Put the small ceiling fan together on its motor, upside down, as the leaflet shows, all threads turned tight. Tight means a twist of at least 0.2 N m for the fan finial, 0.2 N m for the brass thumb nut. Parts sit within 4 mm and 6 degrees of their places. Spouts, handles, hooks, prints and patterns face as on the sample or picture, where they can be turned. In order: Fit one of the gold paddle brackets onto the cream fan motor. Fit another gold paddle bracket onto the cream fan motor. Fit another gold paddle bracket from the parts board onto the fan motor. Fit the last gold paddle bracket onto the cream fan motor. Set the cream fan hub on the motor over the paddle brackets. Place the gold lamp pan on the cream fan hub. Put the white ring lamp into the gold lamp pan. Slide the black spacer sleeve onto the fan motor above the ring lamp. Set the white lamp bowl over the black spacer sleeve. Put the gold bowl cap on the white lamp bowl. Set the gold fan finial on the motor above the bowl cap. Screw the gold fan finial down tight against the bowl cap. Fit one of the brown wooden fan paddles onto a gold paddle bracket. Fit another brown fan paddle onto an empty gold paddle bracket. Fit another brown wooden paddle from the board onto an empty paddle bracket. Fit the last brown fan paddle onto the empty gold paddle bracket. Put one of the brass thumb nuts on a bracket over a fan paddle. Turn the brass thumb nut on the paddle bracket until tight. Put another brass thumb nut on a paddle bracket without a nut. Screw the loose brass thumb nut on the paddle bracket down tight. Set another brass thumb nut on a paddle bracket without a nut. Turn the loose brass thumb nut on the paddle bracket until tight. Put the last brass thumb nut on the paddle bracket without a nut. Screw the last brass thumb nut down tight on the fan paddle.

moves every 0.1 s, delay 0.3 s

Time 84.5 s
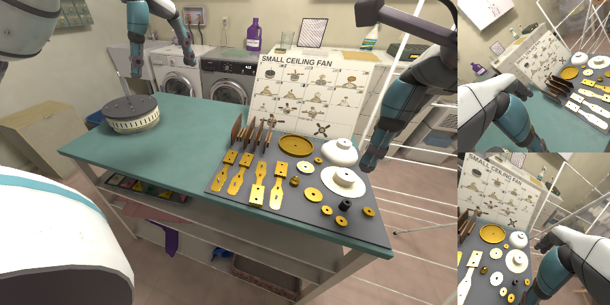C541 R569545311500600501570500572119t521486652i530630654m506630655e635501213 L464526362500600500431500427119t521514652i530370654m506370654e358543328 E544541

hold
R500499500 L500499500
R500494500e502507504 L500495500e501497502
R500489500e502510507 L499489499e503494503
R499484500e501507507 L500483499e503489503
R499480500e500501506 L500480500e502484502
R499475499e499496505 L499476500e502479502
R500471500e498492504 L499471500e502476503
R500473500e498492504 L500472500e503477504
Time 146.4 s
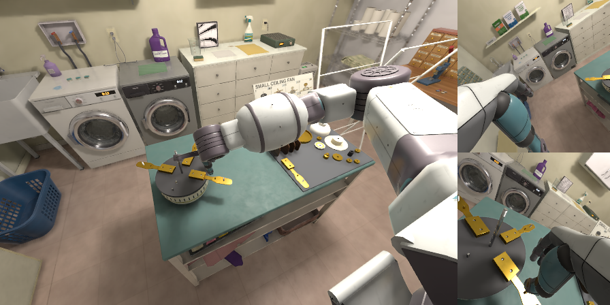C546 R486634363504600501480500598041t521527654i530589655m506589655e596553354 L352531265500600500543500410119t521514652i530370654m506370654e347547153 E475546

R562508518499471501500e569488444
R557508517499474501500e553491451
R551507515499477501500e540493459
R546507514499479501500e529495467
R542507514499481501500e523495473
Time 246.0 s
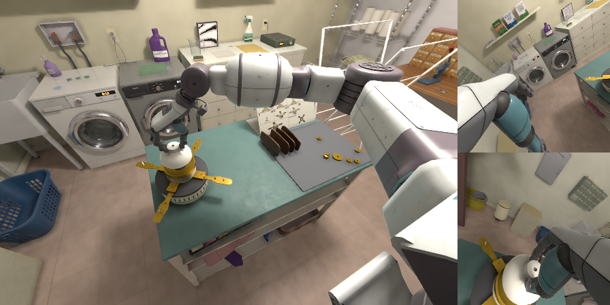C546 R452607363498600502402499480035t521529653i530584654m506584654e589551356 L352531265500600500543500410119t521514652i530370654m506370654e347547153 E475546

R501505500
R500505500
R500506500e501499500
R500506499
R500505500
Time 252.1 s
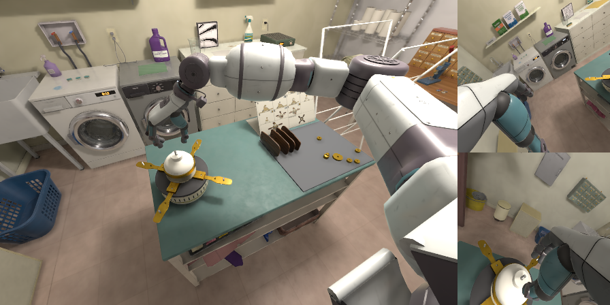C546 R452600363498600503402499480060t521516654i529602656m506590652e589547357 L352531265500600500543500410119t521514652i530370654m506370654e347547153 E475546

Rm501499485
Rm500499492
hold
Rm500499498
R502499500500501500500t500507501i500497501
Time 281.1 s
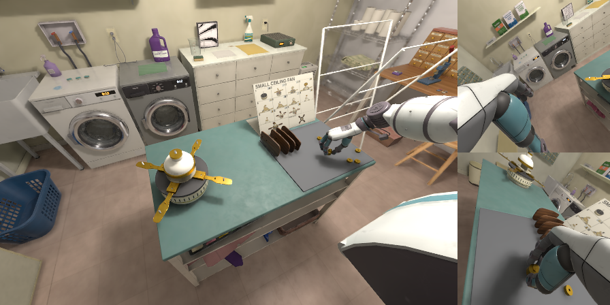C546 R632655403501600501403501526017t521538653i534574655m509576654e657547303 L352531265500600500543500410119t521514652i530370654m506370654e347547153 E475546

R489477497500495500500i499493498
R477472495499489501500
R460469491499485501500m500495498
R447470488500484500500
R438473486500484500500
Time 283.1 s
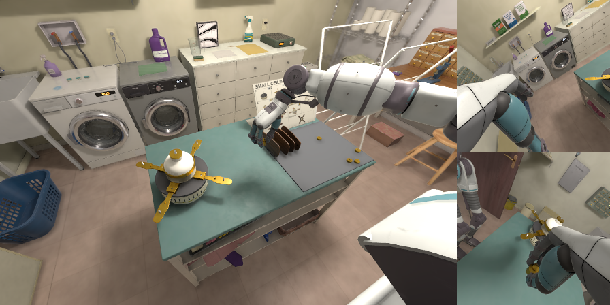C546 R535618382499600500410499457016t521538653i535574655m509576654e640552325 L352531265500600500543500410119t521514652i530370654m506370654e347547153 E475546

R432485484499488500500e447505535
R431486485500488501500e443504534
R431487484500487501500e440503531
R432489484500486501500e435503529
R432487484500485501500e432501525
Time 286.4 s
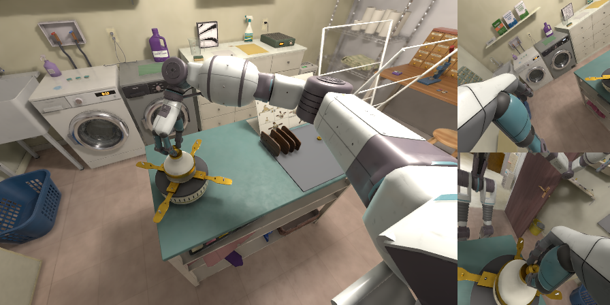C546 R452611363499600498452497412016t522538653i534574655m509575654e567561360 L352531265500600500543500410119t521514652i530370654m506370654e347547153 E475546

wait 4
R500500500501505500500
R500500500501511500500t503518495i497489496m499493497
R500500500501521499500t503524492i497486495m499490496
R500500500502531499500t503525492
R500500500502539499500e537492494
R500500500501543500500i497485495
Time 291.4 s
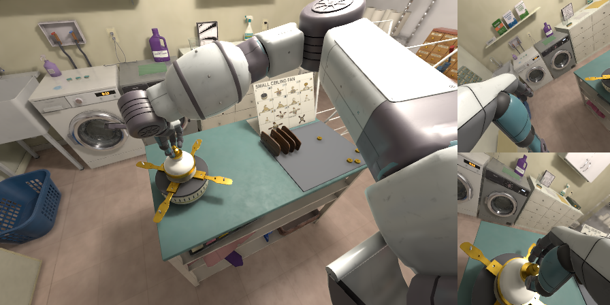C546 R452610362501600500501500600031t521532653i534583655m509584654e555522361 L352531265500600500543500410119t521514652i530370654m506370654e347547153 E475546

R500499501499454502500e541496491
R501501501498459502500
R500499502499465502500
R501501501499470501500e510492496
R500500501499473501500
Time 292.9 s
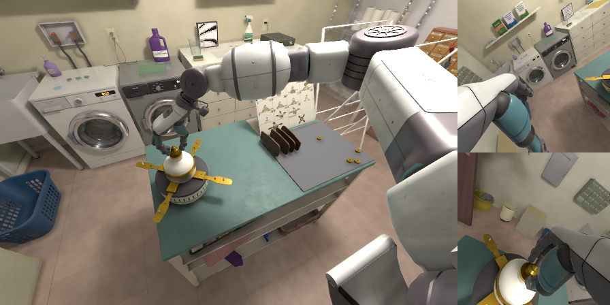C546 R452610363499600501405499467029t521533653i534583655m509583654e585533357 L352531265500600500543500410119t521514652i530370654m506370654e346547152 E475546

R498500500500446499500e444508508
R499502500500443498500
R498500500500446498500e439498504
R498499500501452498500e446488501
R499499500501463498500
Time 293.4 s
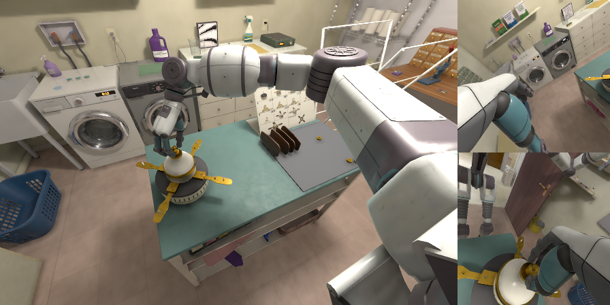C546 R452610363497600500461499408029t521533653i534583655m509583654e568544361 L352531265500600500543500410119t521514652i530370654m506370654e347547153 E475546

R500499500501475498500
R501501500501486498500e484496499
hold
hold
hold
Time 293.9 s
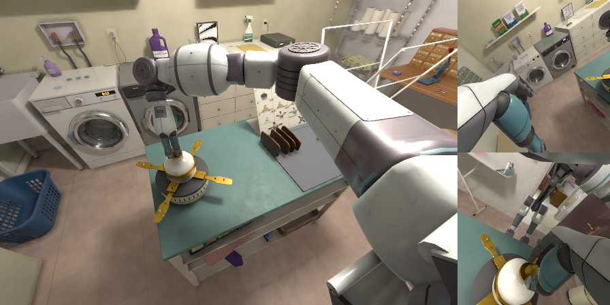C546 R452610363498600499526499403029t521533653i534583655m509583654e547542362 L352531265500600500543500410119t521514652i530370654m506370654e347547153 E475546

hold
hold
hold
R500500500t500503500i500496500m500497500
R500500500500501500500t500504500i500495500m500496500
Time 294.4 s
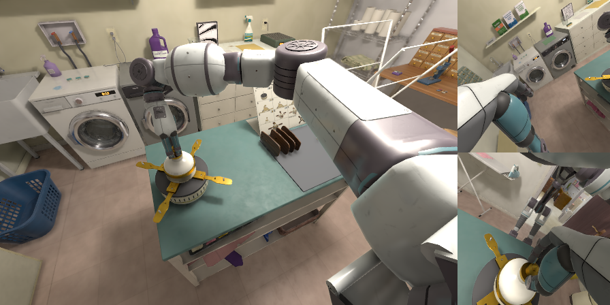C546 R452610363499600500528500404029t521533653i534583655m509583654e545541362 L352531265500600500543500410119t521514652i530370654m506370654e347547153 E475546

R500500500500502500500t500504500i500495500m500495500
R500500500500504500500t500504500i500495500m500495500
R500500500500507500500t500504500i500499500m500495500
R500500500500511500500t500503499i500497499m499499499
R500500500500521500500t501513496i499493497m499495497e519500501
R501500500500531500500t503522493i498488496m499491496
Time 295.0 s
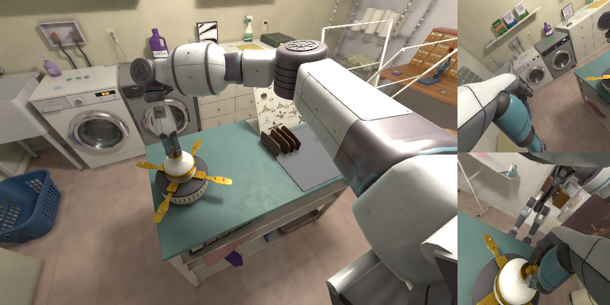C546 R452610363499600500526500403021t521537653i534578655m509578654e545541362 L352531265500600500543500410119t521514652i530370654m506370654e347547153 E475546

R502500500500542500500t503524492i498488496m499490496e543500500
R502499500500549501500t504524492i498487496
R502499500500553501500e558495495
R502499499500553502500e555490493
R501499499500550502500
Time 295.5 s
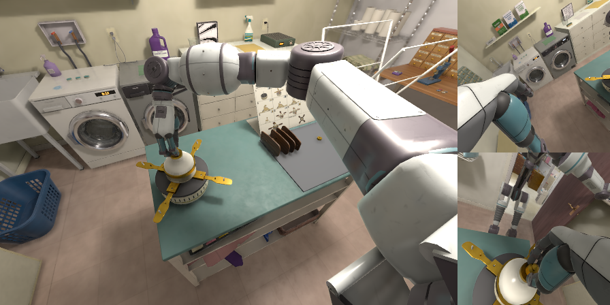C546 R452610363501600501483501401017t521539653i534576654m509576653e557541362 L352531265500600500543500410119t521514652i530370654m506370654e347547152 E475546

R501499499500547502500e541481491
R500499499500541502500
R500499498500535502500e521474493
R500499498500531501500
R500499499500530501500
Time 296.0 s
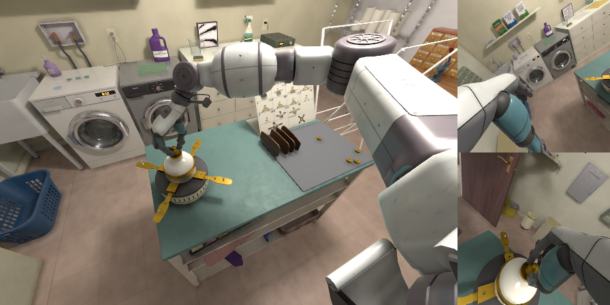C546 R452611364501600501413501451015t520540652i535577654m508575653e580536359 L352531265500600500543500410119t521514652i530370654m506370654e346547153 E475546

R499499499500529501500
R499499498501528501500e506499498
R499499498501528500500e505513500
R499500499501529500500
R499499499501532500500t506523493i497486496
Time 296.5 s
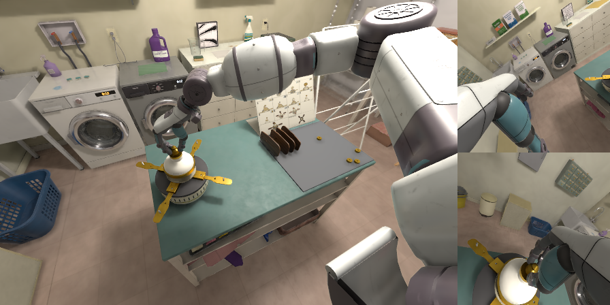C546 R452610363500600500400500505015t520540652i535576654m508575653e587524356 L352531265500600500543500410119t521514652i530370654m506370654e347547153 E475546

R498499499501535500500
R498499499501539500500e480506507
R498500499501544500500
R498500499501549500500e457503510
R498499500501552499500
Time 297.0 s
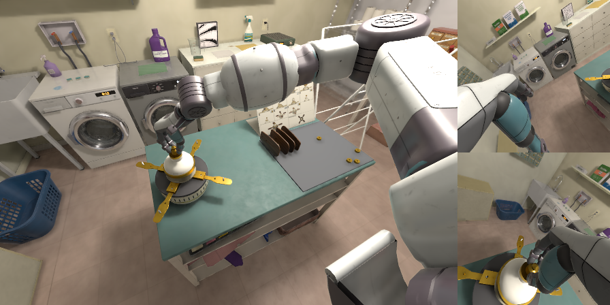C546 R452610363500600500417500555015t520540653i535576655m508575653e586529357 L352531265500600500543500410119t521514652i530370654m506370654e346547153 E475546

R497500500501553499500e439502507
R497500500501554498500
R498500500501554498500t507523492i497486495m501492497e438500502
R498500501500553498500e436478497
R498500501501551498500e438456492
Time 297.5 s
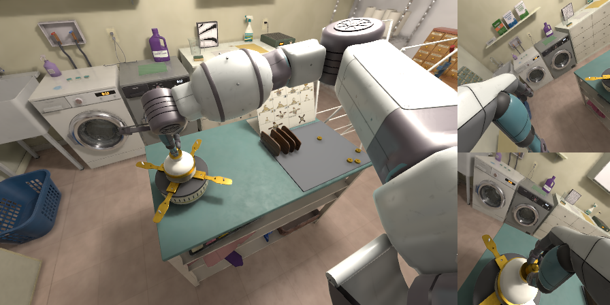C546 R452610362499600499486501599015t520540653i535576655m508575653e566531361 L352531265500600500543500410119t521514652i530370654m506370654e347547153 E475546

R498499501501545498500e445452488
R498499501500537498500e457460487
R499499502500526499500e471472489
R499499502500516499500
R500499502500507499500
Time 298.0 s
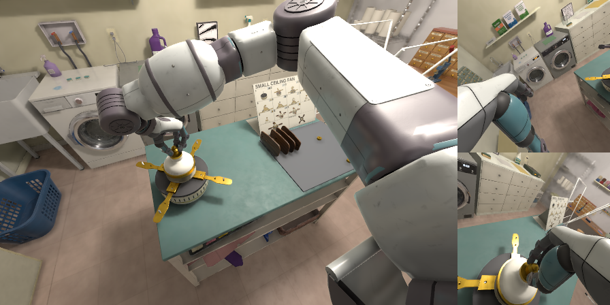C546 R452610362499600500568501573015t520540653i535576655m509575654e538519360 L352531265500600500543500410119t521514652i530370654m506370654e347547153 E475546

hold
hold
R500500500500500500500
hold
Rt508523492i496485494
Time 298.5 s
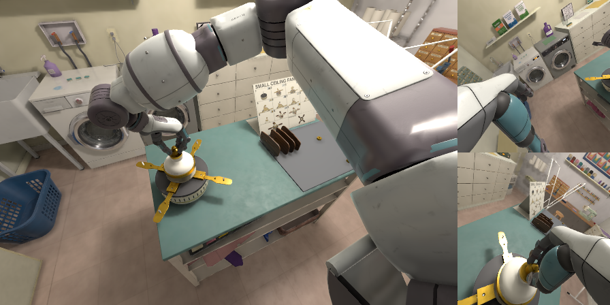C546 R451611362500600500585500553015t520540653i535576655m509575654e531513357 L352531265500600500543500410119t521514652i530370654m506370654e347547153 E475546

R500500501
R500500500
hold
hold
hold
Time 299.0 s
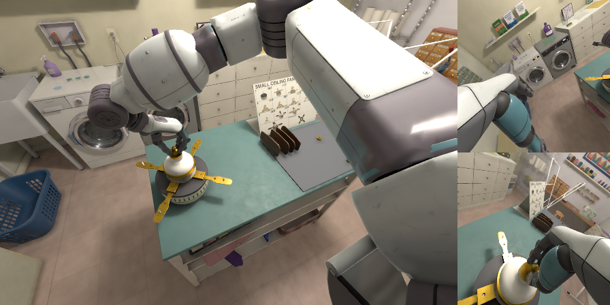C546 R451611362500600500585501553015t521540653i534576655m509575654e531513357 L352531265500600500543500410119t521514652i530370654m506370654e347547153 E475546

R500499502t504520493i497486495m500494497
R499499503500499500500t502508498i499494498m500497499
R499499503500498500500t500499500i500501500m500501500
R500499502500496500500
R500499502501492499500i500501500m500501500
R499500502501487499500t501500500i500501500m500501500
R499500501500477500500t501499500i500502500m500502500
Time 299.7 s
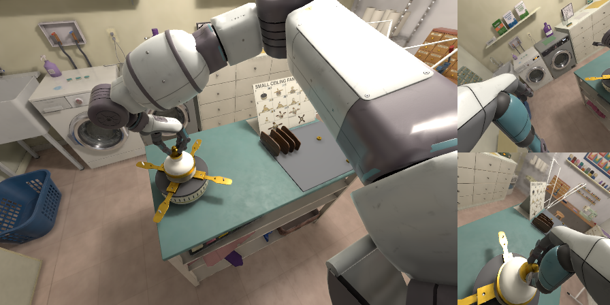C546 R451611363500600499584501554017t522539653i534578655m509575654e531513357 L352531265500600500543500410119t521514652i530370654m506370654e347547153 E475546

R500500500500466500500t501497500i500504500m500505500e523487501
R502499499500454500500t500496500m501505500e532483500
R502499499500446500500m501505500
R502499499500443501500m500502500e556488501
R502500500499442501500e560492499
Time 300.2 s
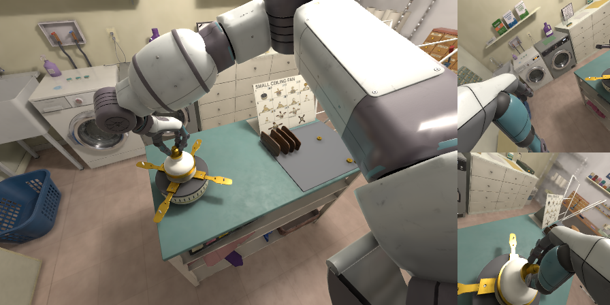C546 R451611363500600500563500578024t522536653i534580655m509579654e536510357 L352531265500600500543500410119t521514652i530370654m506370654e347547153 E475546

R502500500499442501500m500499500e563495497
R502499501500443501500m500499500
R502501500499447501500t499500500e553502495
R501499501499453502500e540497493
R501500501499460502500
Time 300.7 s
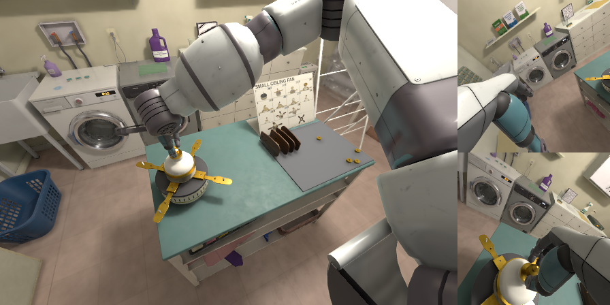C546 R451610363501600500471500596030t522533653i534583655m509583654e560505357 L352531265500600501543500410119t521514652i530370654m506370654e347547153 E475546

R500499501499470502500
R500501500499478501500e501486495
R499500501499482500500e492474493
R500499501499483500500
R500498501499483500500e488477493
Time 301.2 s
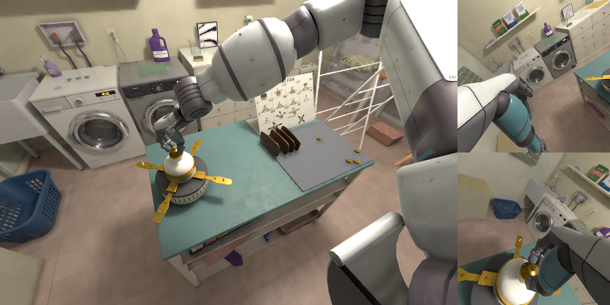C546 R452611363500600501412499548029t521533653i534583655m509583654e577503354 L352531265500600500543500410119t521514652i530370654m506370654e346547153 E475546

R500500501499483500500
R499501501500482500500e508516505
R499499501500481500500e523544512
R501501501499480500500
R503504500499479500500e521560513
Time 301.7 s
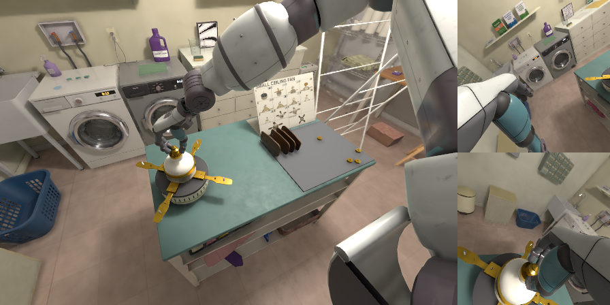C546 R452610362500600501402500519029t521533653i534583655m509583654e572492351 L353531265500600500543500410119t521514652i530370654m506370654e347547153 E475546

R500499501500479501500
R500499500500478500500
R499500499500472500500
R499500500500466500500e486534508
R500502501499461500500
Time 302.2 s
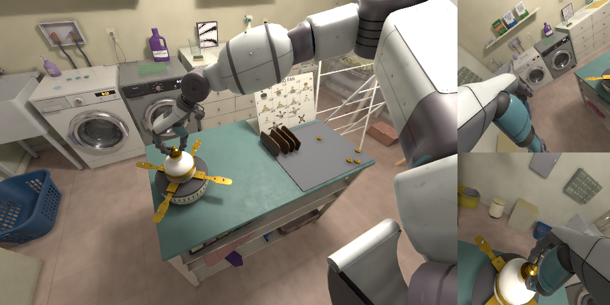C546 R452610363499600501401500485029t521533653i534583655m509583654e582516356 L352531265500600500543500410119t521514652i530370654m506370654e346547152 E475546

R499501502499454499500e463523509
R499502501500447499500e450518509
R497500500500443499500e441511507
R497501499500443499500e439507504
R498500499500448498500
